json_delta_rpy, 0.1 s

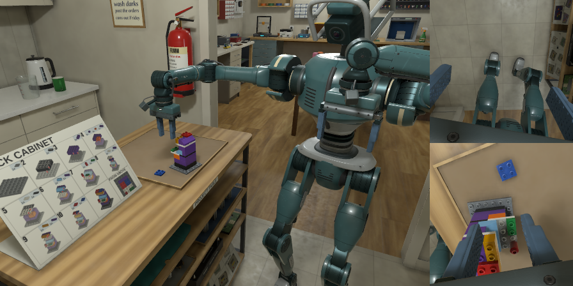R 442 -478 168, -1 0 -100, 14 -99 0, 45. L 393 140 302, 0 0 -100, 0 -100 0, 110. Base. Camera 1107 321 613, -69 -58 -43, -64 77 -1

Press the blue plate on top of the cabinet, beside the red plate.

{"right": {"position": {"x": 11.0, "y": -3.1, "z": -15.6}, "rotation": {"roll": 0.0, "pitch": -0.1, "yaw": 1.6}}}
